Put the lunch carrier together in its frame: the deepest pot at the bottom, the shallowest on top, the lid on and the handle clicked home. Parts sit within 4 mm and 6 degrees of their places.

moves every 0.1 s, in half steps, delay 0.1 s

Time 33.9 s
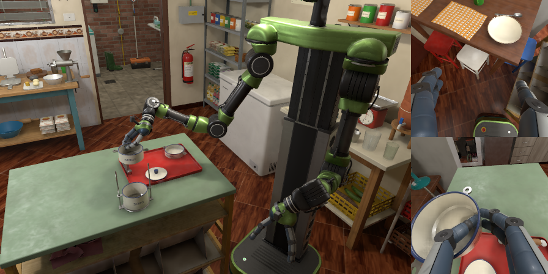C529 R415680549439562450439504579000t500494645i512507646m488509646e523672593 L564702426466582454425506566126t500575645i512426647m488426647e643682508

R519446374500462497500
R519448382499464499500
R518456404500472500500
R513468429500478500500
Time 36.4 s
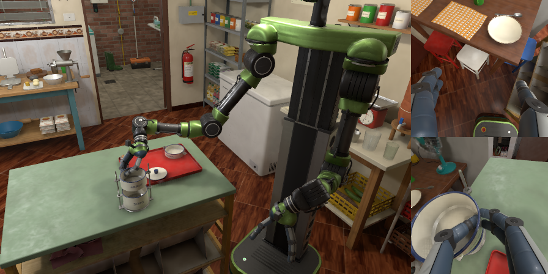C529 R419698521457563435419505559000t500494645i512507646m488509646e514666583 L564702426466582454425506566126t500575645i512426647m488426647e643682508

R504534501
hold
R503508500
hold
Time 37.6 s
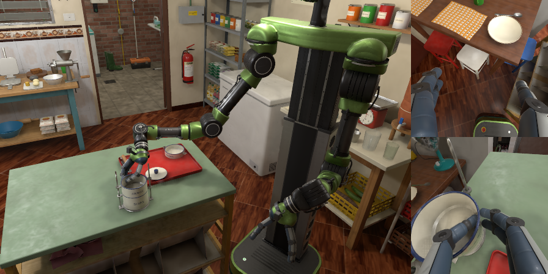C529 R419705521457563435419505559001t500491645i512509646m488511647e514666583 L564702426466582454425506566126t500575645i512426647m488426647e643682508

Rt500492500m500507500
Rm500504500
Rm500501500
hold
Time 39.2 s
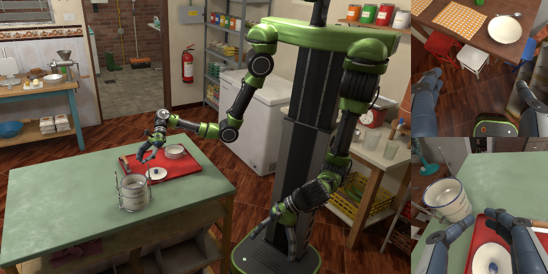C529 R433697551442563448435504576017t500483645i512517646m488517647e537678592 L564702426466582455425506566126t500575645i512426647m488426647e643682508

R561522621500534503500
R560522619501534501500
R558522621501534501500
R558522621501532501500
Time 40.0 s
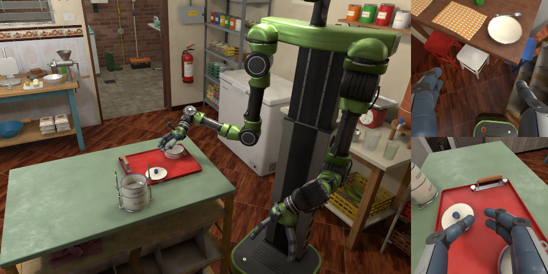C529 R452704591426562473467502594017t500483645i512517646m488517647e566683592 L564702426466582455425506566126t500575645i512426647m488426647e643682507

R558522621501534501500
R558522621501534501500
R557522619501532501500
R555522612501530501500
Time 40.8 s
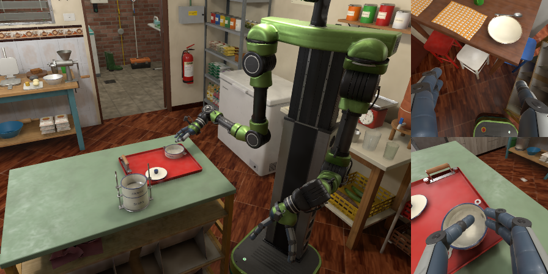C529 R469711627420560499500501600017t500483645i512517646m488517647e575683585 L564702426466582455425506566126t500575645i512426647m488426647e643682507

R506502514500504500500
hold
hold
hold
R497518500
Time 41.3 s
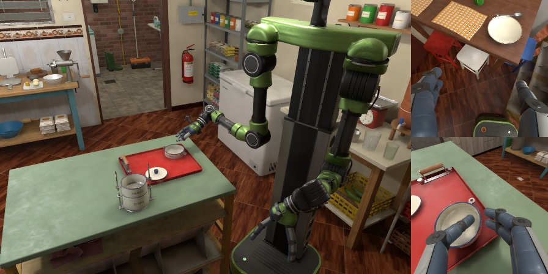C529 R470712629420561501502501600017t500483645i512517646m488517647e575683585 L564702426466582455425506566126t500575645i512426647m488426647e643682507

R493536499501500501500
R489552500
R486554500
R484552502
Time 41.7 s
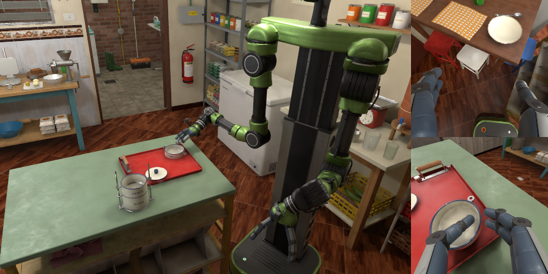C529 R469716629420560502502500600017t500483645i512517646m488517647e575683585 L564702426466582455425506566126t500575645i512426647m488426647e643682507

R484546502
R490532502
hold
hold
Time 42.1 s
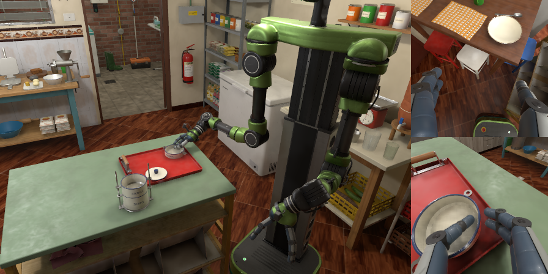C529 R466724629420560502502500600017t500483645i512517646m488517647e573683587 L564702426466582455425506566126t500575645i512426647m488426647e643682507

hold
hold
Rt500504500i500496500m500495500
hold
Rt500504500i500496500m500495500
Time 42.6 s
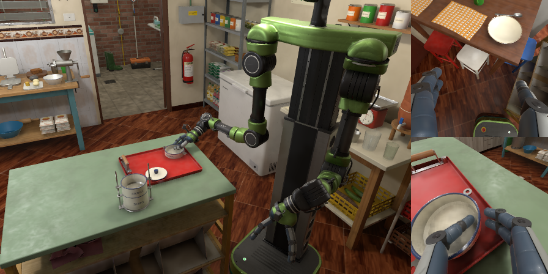C529 R466725629420560502502500600016t500483645i512516646m488516647e573683587 L564702426466582455425506566126t500575645i512426647m488426647e643682507

Rt500504500i500496500m500495500
Rt500504500i500496500m500495500
Rt500504500i500496500m500494500
Rt500504500i500496500m500494499
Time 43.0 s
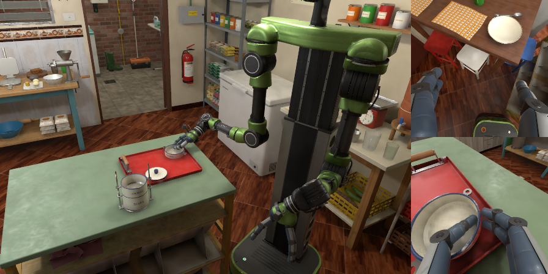C529 R466725629420560502502500600005t500489645i512511646m488510647e573683587 L564702426466582455425506566126t500575645i512426647m488426647e643682507

Rt500502500i500496500m500500499
Rt500499500i500496500
Rt500506497i500497498m500493497
Rt500518491i500488494m500483493
Rt500528483i500481489m500477489
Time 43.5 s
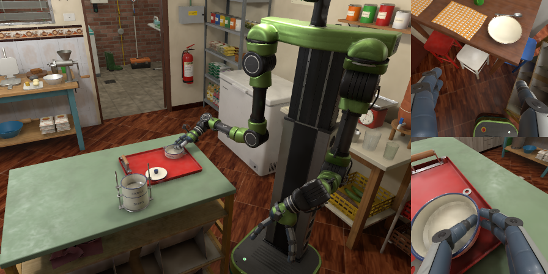C529 R466725629420560502502500600000t500491645i512507646m488507646e573683587 L564702426466582455425506566126t500575645i512426647m488426647e643682507

Rt500529481i500479488m500476487
Rt500527482
R501490501t500527483
R501474501
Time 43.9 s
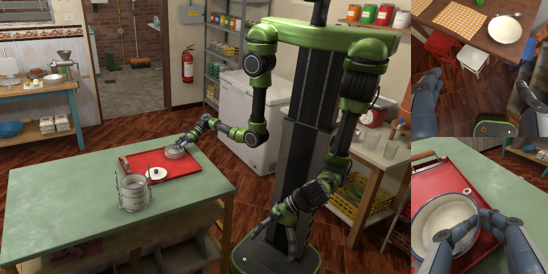C529 R466725629420560502502500600000t500493644i512506645m488507646e573683587 L564702426466582455425506566126t500575645i512426647m488426647e643682507

R503452500m500476487
R503430500
R503424500
R503430500
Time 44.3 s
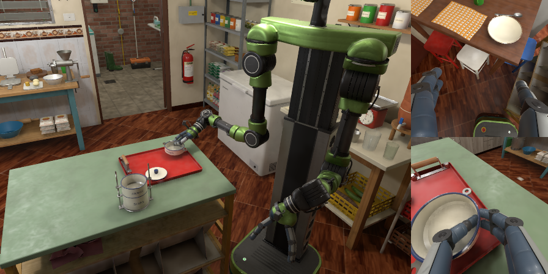C529 R466716629420560502502500600000t500493644i512506645m488507646e573683587 L564702426466582454425506566126t500575645i512426647m488426647e643682507

R503450500
R501472501
hold
hold
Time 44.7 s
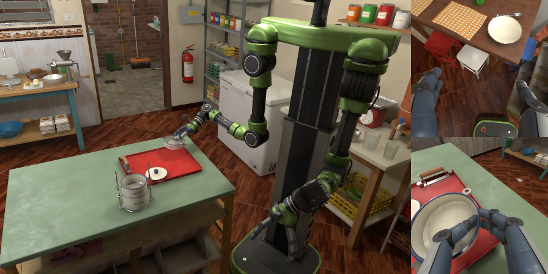C529 R466710629420560502502500600000t500493644i512506645m488507646e573683587 L564702426466582455425506566126t500575645i512426647m488426647e643682507

hold
R497486486500496500500
R488474469500490500500
R475456440500484500500
R466442420500478500500
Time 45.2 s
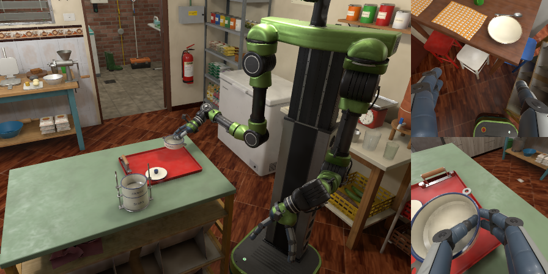C529 R465708627420560501500500600000t500493644i512506645m488507646e573683587 L564702426466582454425506566126t500575645i512426647m488426647e643682507

R459432402497474500500
R456426393497472500500
R453424388497470500500
R453424388500470500500t500526484i500480489m500475486
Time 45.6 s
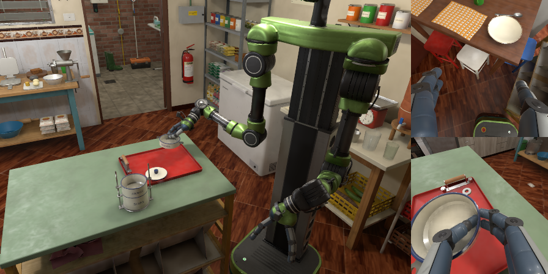C529 R458698612421561490487500599000t500493644i512506645m488507646e571683590 L564702426466582454425506566126t500575645i512426647m488426647e643682507

R452424386500470500500
R452424386500470500500
R450426385497468500500
R452428383497468500500
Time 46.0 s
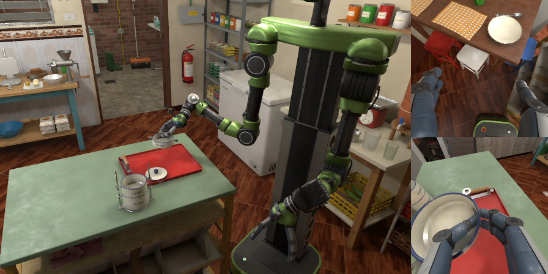C529 R450686593424561478471499596000t500493644i512506645m488507646e562683594 L564702426466582454425506566126t500575645i512426647m488426647e643682507

R452432383499468499500
R450434382499468499500
R450442379500468500500
R447450376500468500500
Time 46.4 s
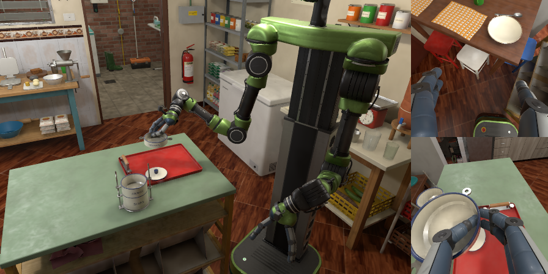C529 R442675574430562464455500589000t500493644i512506645m488507646e548681596 L564702426466582454425506566126t500575645i512426647m488426647e643682507

R446464372500468500500
R444476371500466500500
R446492369499466499500
R446502369500466500500
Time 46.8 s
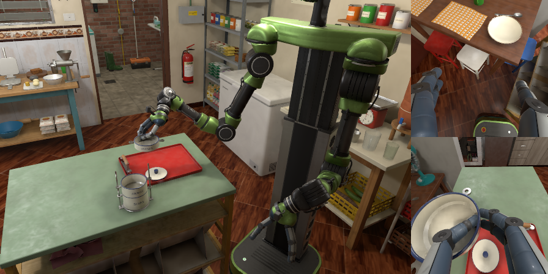C529 R432669552438562453439500579000t500493644i512506645m488507646e532676592 L564702426466582454425506566126t500575645i512426647m488426647e643682508

R449510375500468500500
R452514383500470500500
R460514406500474500500
R471510430500482500500
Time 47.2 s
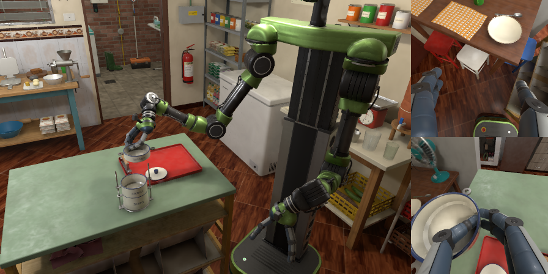C529 R423670531448563442426500567000t500493644i512506645m488507646e518669586 L564702426466582454425506566126t500575645i512426647m488426647e643682508

R485504461500490500500
R495500482
hold
hold
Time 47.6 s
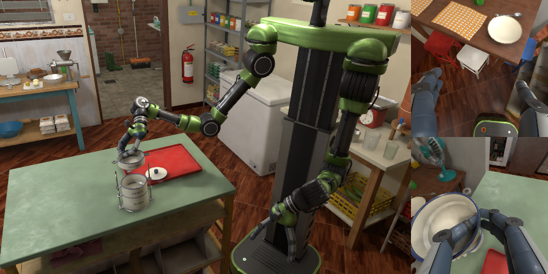C529 R419672522453563438420500560000t500493644i512506645m488507646e512664582 L564702426466582454425506566126t500575645i512426647m488426647e643682508

Rm500474485
hold
R503506500
R503520500
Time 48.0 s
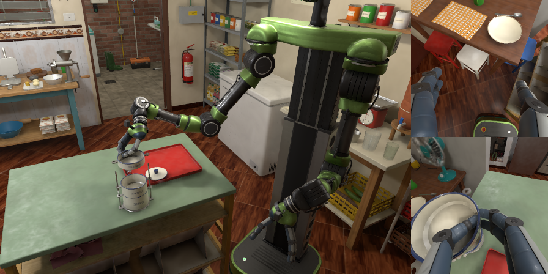C529 R419672522453563438420500560000t500493644i512506645m488507646e512664582 L564702426466582454425506566126t500575645i512426647m488426647e643682508

R506536500
R506548500
R504546501
R503538500
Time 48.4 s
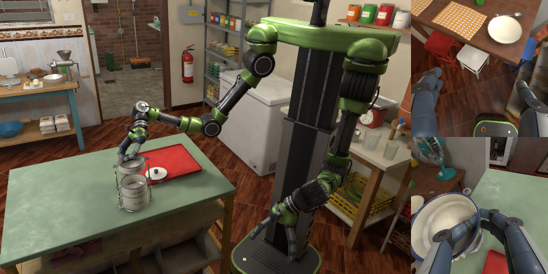C529 R419678521453563438420500560000t500493644i512506645m488507646e513665582 L564702426466582454425506566126t500575645i512426647m488426647e643682508

R501528501
R503524500
R504532501
R504546501
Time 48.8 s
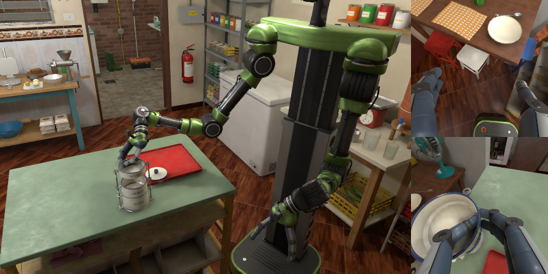C529 R419684521453563438420500560000t500493644i512506645m488507646e515666582 L564702426466582454425506566126t500575645i512426647m488426647e643682508

R504552501
R503552500
R503542500
R503532500
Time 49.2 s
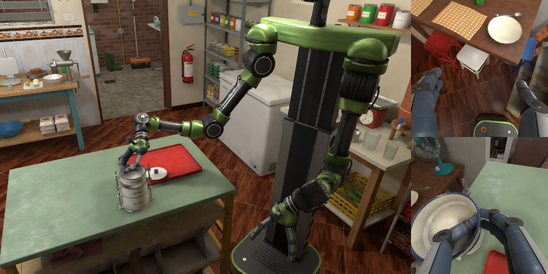C529 R419692521453563438420500560000t500493644i512506645m488507646e516667582 L564702426466582454425506566126t500575645i512426647m488426647e643682508

R503522500t500525485m500473484
hold
R504504501
hold
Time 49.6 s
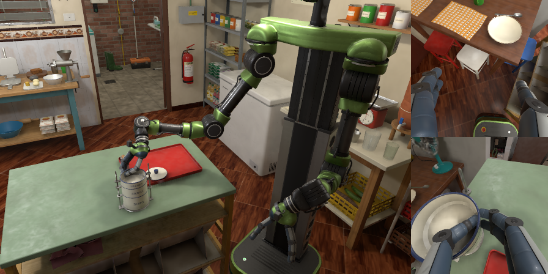C529 R419696521453563438420500560000t500493644i512506645m488507646e516667582 L564702426466582454425506566126t500575645i512426647m488426647e643682508

hold
Rt500513493i500490495m500486493
Rt500500501i500499500m500499500
Rt500499500i500501500m500501500
R503500500t500498500i500503500m500503500
Rt500497499i500504500m500503500
Rt500492500i500509500m500509500
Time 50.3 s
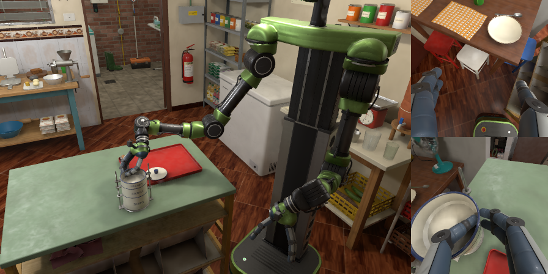C529 R419696522453563438420500560002t500490645i512508646m488509646e517667583 L564702426466582454425506566126t500575645i512426647m488426647e643682508

Rt500482500i500515500m500515500
Rt500480501i500513501
Rt500482500i500509501
Rt500488500
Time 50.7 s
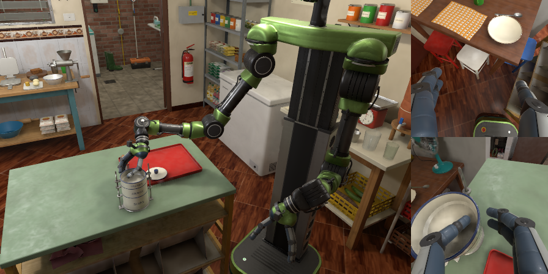C529 R419697521453563438420500560032t500473645i512522646m488522646e516667583 L564702426466582454425506566126t500575645i512426647m488426647e643682508

R506488503i500502500
R509468508t500498500m500501500
R514444520t500506501
R519428535501502501500t500509501
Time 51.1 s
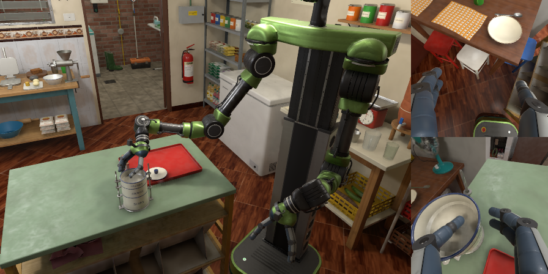C529 R420694522453563438420500560043t500465645i512525647m488525646e517668583 L564702426466582455425506566126t500575645i512426647m488426647e643682508

R524438562506510503500
R525470592510522507500
R531506611514532508500t500502500
R540534620517538511500
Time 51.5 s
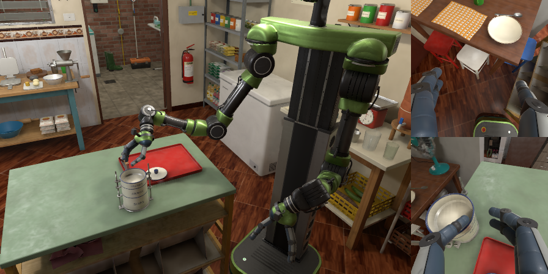C529 R423686533448564444425496566035t500473646i512525647m488525646e521670586 L564702426466582455425506566126t500575645i512426647m488426647e643682508

R554550614519538512500
R567560604520538514500
R581568589520536514500
R592574575520534514500
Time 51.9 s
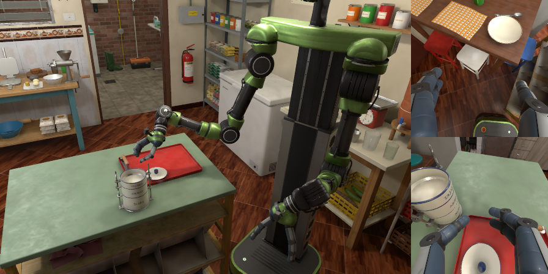C529 R431694552433565463441484579034t500474646i512525646m488525646e538678590 L564702426466582454425506566126t500575645i512426647m488426647e643682508

R599578562520530514500
R600578549519528512500
R590568540517522511500
R573554529513518510500
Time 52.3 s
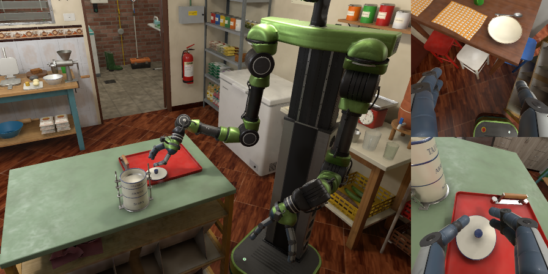C529 R448709563423562485459470586034t500474646i512525646m488525646e569683592 L564702426466582454425506566126t500575645i512426647m488426647e643682507

R548536519510512507500
R527520509
hold
hold
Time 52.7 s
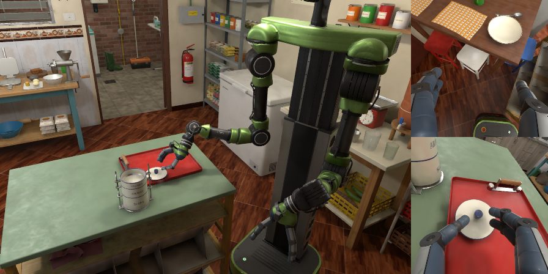C529 R454713565421560491464465587034t500474646i512525646m488525646e577683593 L564702426466582455425506566126t500575645i512426647m488426647e643682507

hold
hold
hold
R493514502
R483530500
